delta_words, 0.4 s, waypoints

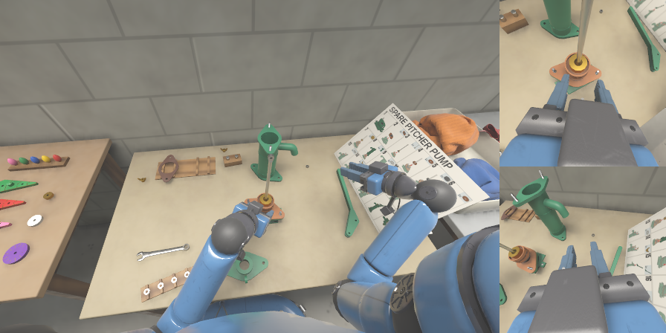R 321 515 407, -45 50 74, 85 0 52, 30. L 37 580 293, 36 71 61, 86 1 -51, 50. Base. Camera 715, 0 78 63, 100 0 0

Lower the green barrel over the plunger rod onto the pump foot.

R down 1 L left 57 up 42 away 70 tipnear 7 ccw 5 tipleft 1 B500500500
